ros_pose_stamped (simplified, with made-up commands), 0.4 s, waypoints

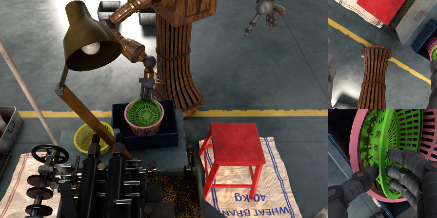R 359 -483 791, 29 -28 -91, 65 -64 40, 8, tips 0 -14 143, 23 15 146, 0 11 146, -23 15 146. L 667 -37 1307, 0 0 -100, 0 -100 0, 126, tips 0 76 145, 23 -74 147, 0 -74 147, -23 -74 147. Camera 1369 -949 1998, -56 32 -76, 50 86 0
right_pose: {position: {x: 0.3592, y: -0.4835, z: 0.7907}, orientation: {x: 0.902, y: 0.380, z: 0.082, w: 0.190}}
right_gripper: {position: 0.0077}
right_thumb: {thumb_x: 0.0000, thumb_y: -0.0139, thumb_z: 0.1433}
right_index: {index_x: 0.0230, index_y: 0.0152, index_z: 0.1463}
right_middle: {middle_x: 0.0000, middle_y: 0.0115, middle_z: 0.1459}
right_ring: {ring_x: -0.0230, ring_y: 0.0153, ring_z: 0.1463}
left_pose: {position: {x: 0.6667, y: -0.0374, z: 1.3066}, orientation: {x: -1.000, y: 0.000, z: 0.001, w: 0.000}}
left_gripper: {position: 0.1261}
left_thumb: {thumb_x: 0.0000, thumb_y: 0.0758, thumb_z: 0.1449}
left_index: {index_x: 0.0230, index_y: -0.0741, index_z: 0.1465}
left_middle: {middle_x: 0.0000, middle_y: -0.0741, middle_z: 0.1465}
left_ring: {ring_x: -0.0230, ring_y: -0.0741, ring_z: 0.1465}

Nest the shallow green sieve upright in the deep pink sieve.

right_pose: {position: {x: 0.3568, y: -0.4838, z: 0.7912}, orientation: {x: 0.901, y: 0.380, z: 0.082, w: 0.190}}
right_thumb: {thumb_x: 0.0000, thumb_y: -0.0137, thumb_z: 0.1434}
right_index: {index_x: 0.0230, index_y: 0.0152, index_z: 0.1462}
right_middle: {middle_x: 0.0000, middle_y: 0.0116, middle_z: 0.1459}
right_ring: {ring_x: -0.0230, ring_y: 0.0143, ring_z: 0.1463}
left_pose: {position: {x: 0.6661, y: -0.0370, z: 1.3073}, orientation: {x: -1.000, y: 0.000, z: 0.000, w: 0.000}}
